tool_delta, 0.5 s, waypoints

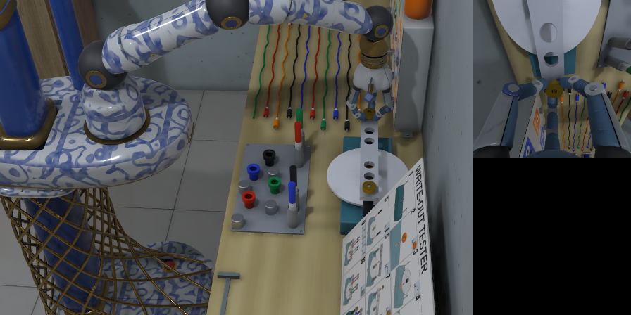R 233 1164 1375, 1 100 0, -73 1 68, 23, tips 0 -15 146, 18 11 146, -19 12 146. Base. Camera 1302, -5 68 73, 100 7 0

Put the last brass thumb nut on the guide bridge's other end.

R500503500500500600485t500504498i484497493m518493491 B500500500
